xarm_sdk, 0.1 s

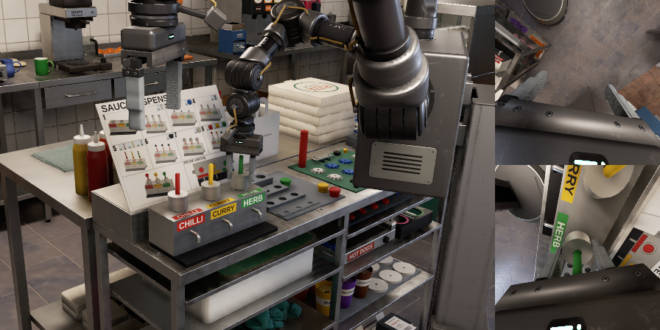R 486 -235 143, 0 0 -100, 100 4 1, 51. L 387 501 523, 0 0 -100, 0 100 0, 110. Base. Camera 23 1252 746, 27 -90 -34, -95 -30 3
right.set_servo_cartesian([486.3, -234.5, 143.4, 179.7, -0.2, 92.2])
right.set_gripper_position(396)
left.set_servo_cartesian([386.6, 500.9, 523.0, -180.0, 0.0, 180.0])
left.set_gripper_position(850)
base.move(0.0, 0.0, 0.0)

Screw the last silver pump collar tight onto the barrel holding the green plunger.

right.set_servo_cartesian([485.6, -235.0, 143.2, 179.9, -0.4, 75.5])
right.set_gripper_position(357)
left.set_servo_cartesian([386.7, 500.9, 523.0, -180.0, 0.0, 179.9])
